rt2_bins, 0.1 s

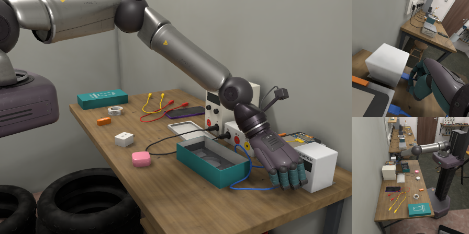R 481 -435 12, 26 -14 -95, -37 -93 4, 0, tips 16 40 107, 19 53 109, 6 43 74, -10 40 66, -21 39 59. Base. Camera -145 -692 408, 67 65 -35, 70 -72 0

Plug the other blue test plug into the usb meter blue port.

0 129 128 128 128 128 128 254 129 136 121 130 121 121 128 128 126 128 128 127 128 128 127 128 128 128
